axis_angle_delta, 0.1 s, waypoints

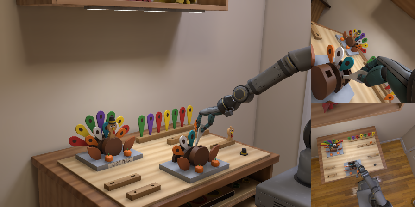R 478 112 1035, 22 8 -97, 92 32 23, 0, tips 15 40 102, 18 54 108, 3 49 106. Base. Camera -438 1145 1464, 74 -63 -23, -65 -76 2

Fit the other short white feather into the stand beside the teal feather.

position: 0.0 0.6 -1.4; rotation: -0.33 0.85 0.40 0.1; gripper: 0.0; thumb: 0.1 1.7 -0.9; index: -0.1 -0.9 -0.2; middle: 0.1 -1.0 -0.5
base: 0.0 -0.1 0.0
